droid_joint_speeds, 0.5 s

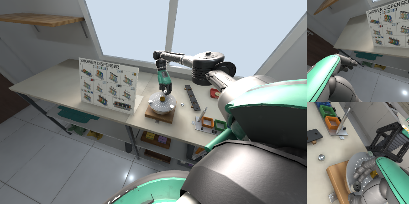R joints 83 38 -97 38 104 -113 -164, 481 -397 111, 0 -2 -100, -97 25 -1, 32, tips 15 23 125, 24 71 125, 7 70 125, -10 40 66, -21 39 60. L joints 91 66 -54 132 80 -100 60, 380 196 391, 0 0 -100, -100 0 0, 96, tips 15 12 123, 21 -106 124, 4 -106 125, -13 -107 122, -28 -104 102. Torso joints 356. Base. Head -32 45. Camera 82 -43 554, 58 -37 -73, -53 -85 2

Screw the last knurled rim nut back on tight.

[0.00, 0.00, 0.00, -0.01, 0.00, 0.00, 0.00, 0.87, -0.001, 0.021, 0.000, -0.001, -0.021, 0.000, 0.000, -0.022, 0.000, 0.000, 0.000, 0.000, 0.000, 0.000, 0.000, 0.00, 0.00, 0.00, 0.00, 0.00, 0.00, 0.00, 0.00, 0.000, 0.000, 0.000, 0.000, 0.000, 0.000, 0.000, 0.000, 0.000, 0.000, 0.000, 0.000, 0.000, 0.000, 0.000, 0.000, 0.000, 0.000, 0.000, 0.00, 0.00]
